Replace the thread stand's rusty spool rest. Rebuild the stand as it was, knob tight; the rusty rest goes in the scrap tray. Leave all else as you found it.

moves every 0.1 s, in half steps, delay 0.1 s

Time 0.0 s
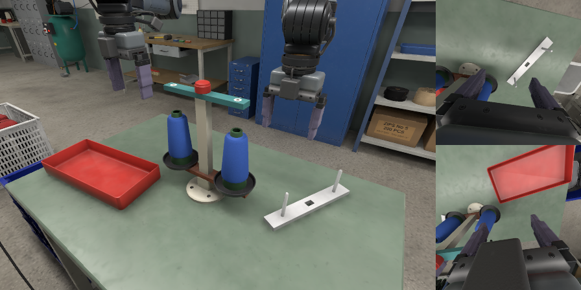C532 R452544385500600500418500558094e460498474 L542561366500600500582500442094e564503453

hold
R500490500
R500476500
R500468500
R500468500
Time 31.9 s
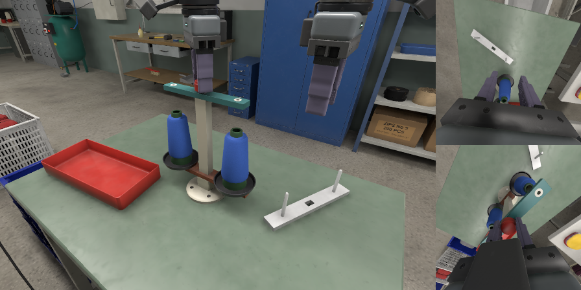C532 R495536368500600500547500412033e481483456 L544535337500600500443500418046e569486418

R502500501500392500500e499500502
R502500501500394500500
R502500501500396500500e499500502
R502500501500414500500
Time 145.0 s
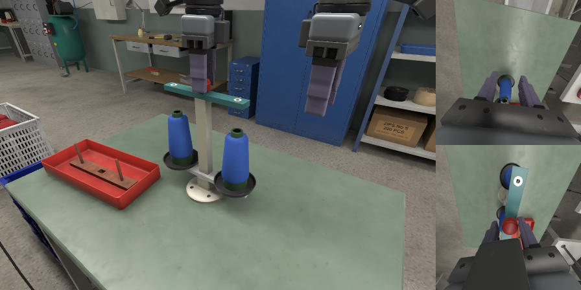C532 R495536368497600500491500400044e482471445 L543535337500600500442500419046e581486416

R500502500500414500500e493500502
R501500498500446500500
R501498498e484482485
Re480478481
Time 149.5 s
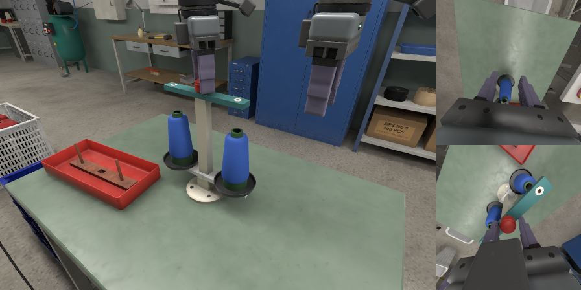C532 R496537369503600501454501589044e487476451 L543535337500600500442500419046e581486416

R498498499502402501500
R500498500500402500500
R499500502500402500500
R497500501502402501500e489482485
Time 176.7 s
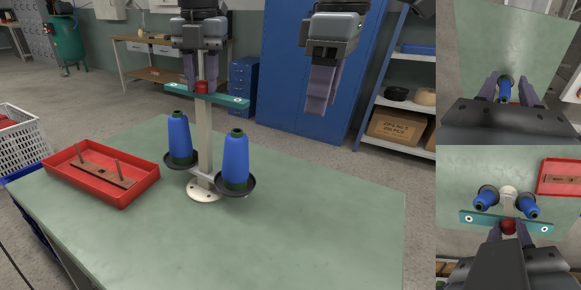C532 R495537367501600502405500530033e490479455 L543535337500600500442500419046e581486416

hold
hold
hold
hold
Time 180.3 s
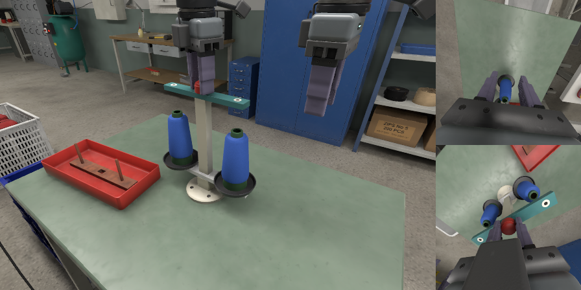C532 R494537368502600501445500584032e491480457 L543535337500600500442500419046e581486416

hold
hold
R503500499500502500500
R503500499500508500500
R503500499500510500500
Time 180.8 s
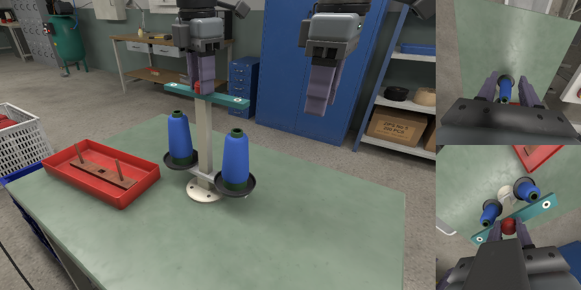C532 R494537368502600501446500584032e491480457 L543535337500600500442500419046e581486416

hold
hold
R501500498500500500500
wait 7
R500500500500500500528
hold
hold
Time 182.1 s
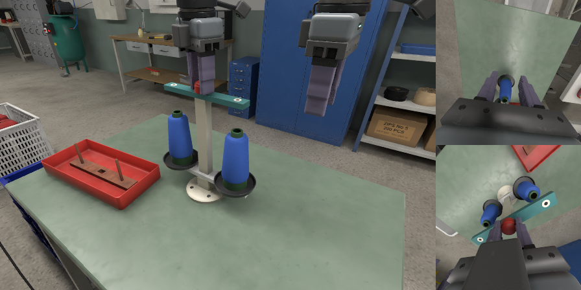C532 R494537368502600501447500585032e491480457 L543535337500600500442500419046e581486416

hold
hold
hold
hold
R500500500500504500500
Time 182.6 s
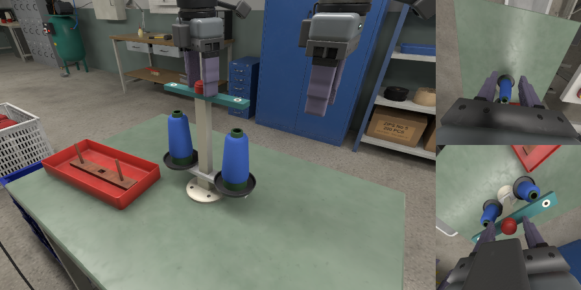C532 R495537368502600501447500585060e491480457 L543535337500600500442500419046e581486416

Re495494491
hold
Re491488484
Re488486480
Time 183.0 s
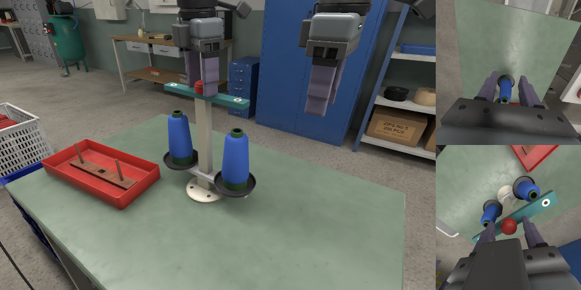C532 R495537368501600501449499586060e490479455 L543535337500600500442500419046e581486416

Re488486480
Re487484480
Re485482479
Re484480476
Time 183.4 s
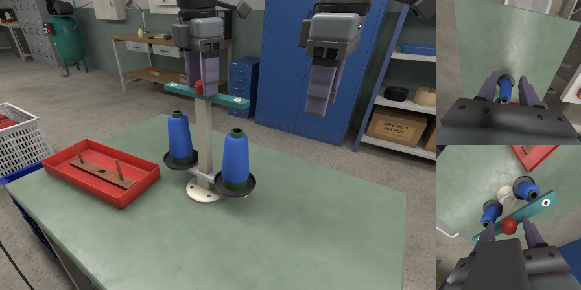C532 R495537368501600501449500586060e486475450 L543535337500600500442500419046e581486416

Re482478476
R501500498e478474474
Re476472473
Re475470475
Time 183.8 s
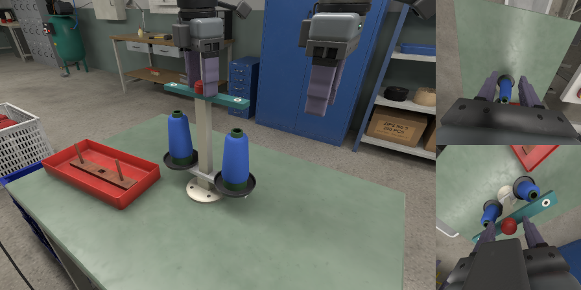C532 R495537367501600501449500586060e482470445 L543535337500600500442500419046e581486416

Re473470476
Re475468477
Re477470478
R500498500e478470480
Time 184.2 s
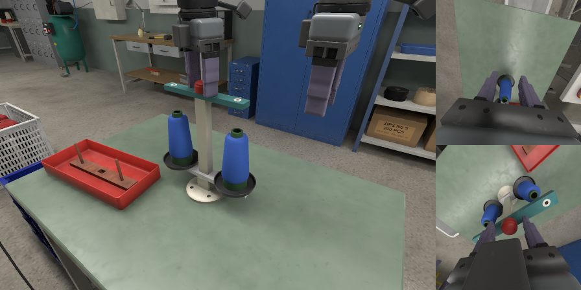C532 R495537368501600501449500586060e476463440 L543535337500600500442500419046e581486416

Re480470481
Re481470482
Re483472484
Re484472485
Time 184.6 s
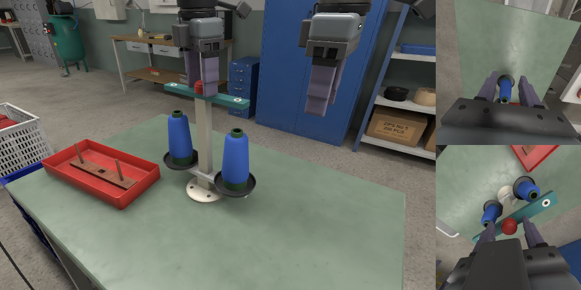C532 R495537368501600501449499586060e472457436 L543535337500600500442500419046e581486416

Re486472486
Re488472487
R500494500e489474489
R500482500e488480493
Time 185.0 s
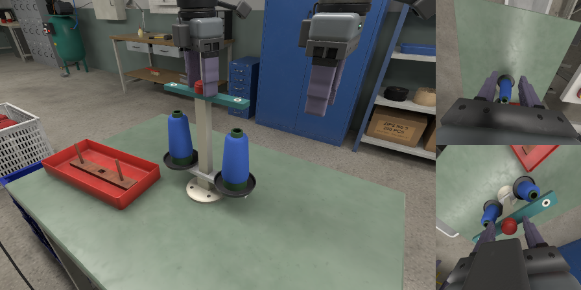C532 R495537368502600502449499586060e469451433 L543535337500600500442500419046e581486416

R499466502e480482496
R495444507498498499500e455458493
R479440522500494500500e432442497
R451462543502488501500e415460518
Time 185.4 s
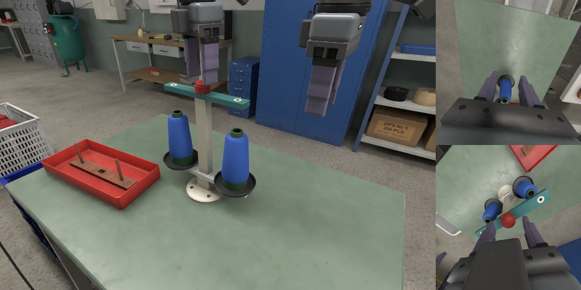C532 R494528369502600500448500585060e460443432 L543535337500600500442500419046e581486416

R431488559500482500500e404474537
R425498563499480502500e404470546
R427498559499480502500e413458545
R430500556500482500500e425458543
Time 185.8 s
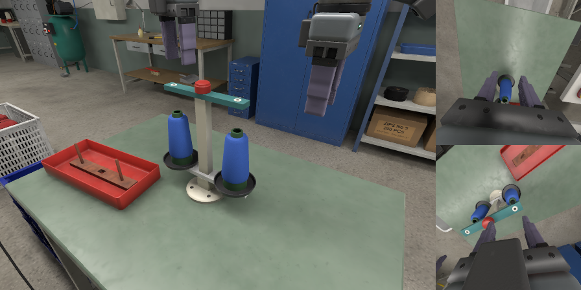C532 R479525381500600500437500577060e439436441 L543535337500600500442500419046e581486416

R439500551500484500500e440472543
R456500536500488500500e460490536
R472500521500492500500e476494523
R488500508
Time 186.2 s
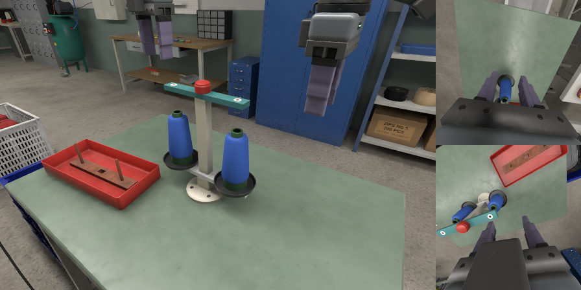C532 R467525391500600500429500570060e429432449 L543535337500600500442500419046e581486416

hold
hold
hold
hold
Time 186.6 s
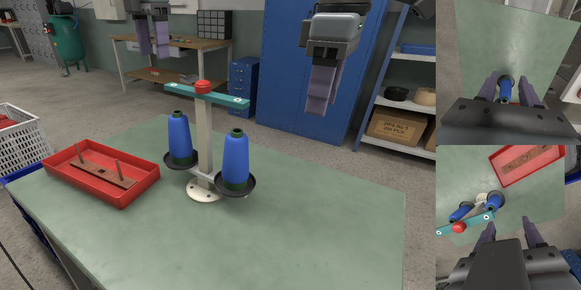C532 R466525392500600500428500570060e429431449 L543535337500600500442500419046e581486416

hold
hold
hold
hold
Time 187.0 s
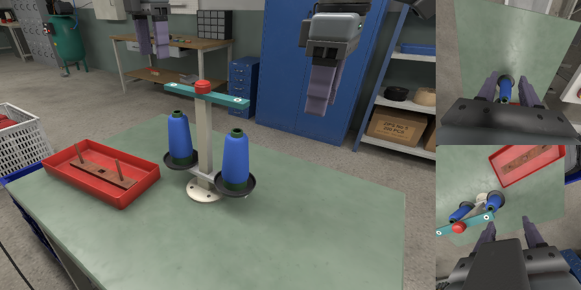C532 R466525392500600500428500570060e429431449 L543535337500600500442500419046e581486416

hold
hold
hold
hold
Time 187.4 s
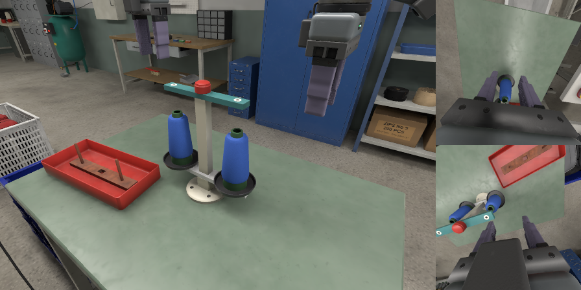C532 R466525392500600500428500570060e429431449 L543535337500600500442500419046e581486416

done
